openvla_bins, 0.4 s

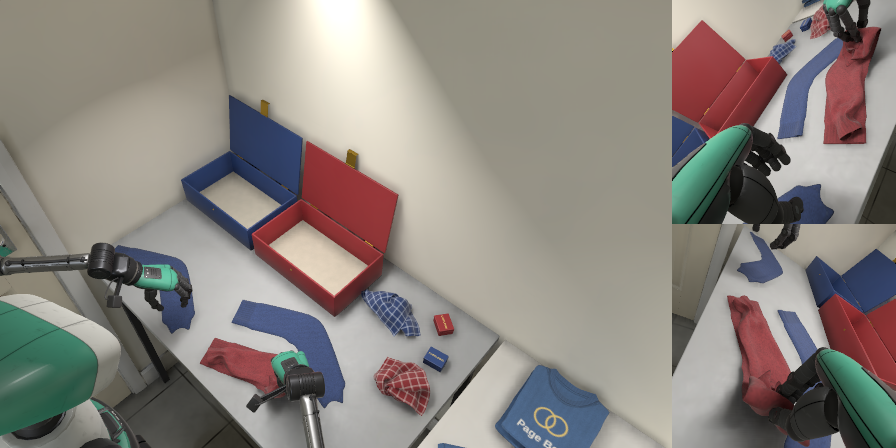R -119 375 1219, -1 65 76, -41 -69 59, 3, tips 16 34 125, 22 52 126, 4 52 125, -13 48 122, -27 49 109. L -412 201 1304, 1 68 74, -96 22 -18, 40, tips 15 -20 124, 21 -75 126, 4 -75 125, -12 -75 122, -28 -77 109. Base. Camera 1205, -1 -69 -73

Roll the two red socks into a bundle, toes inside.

124 120 127 115 124 115 0 128 128 128 128 128 128 128 128 128 128 128 128 128 128 128 128 128 128 128 128 128 107 128 128 128 128 128 128 128 128 128 128 128 128 128 128 128 128 128 128
